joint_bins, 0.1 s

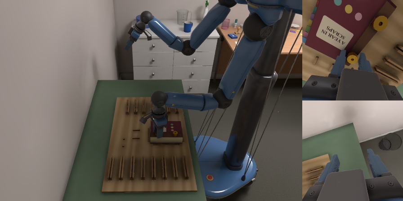R joints 8 25 106 0 -98 0, 649 -295 295, 54 -7 -84, -14 -99 0, 70. L joints 9 7 97 0 -105 -168, 474 281 80, 0 0 -100, -36 93 0, 34. Torso joints 750. Base. Camera 525 1143 973, -1 -79 -62, -100 2 0

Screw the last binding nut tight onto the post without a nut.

128 128 128 128 128 128 191 128 129 131 128 124 128 91 128 128 128 128
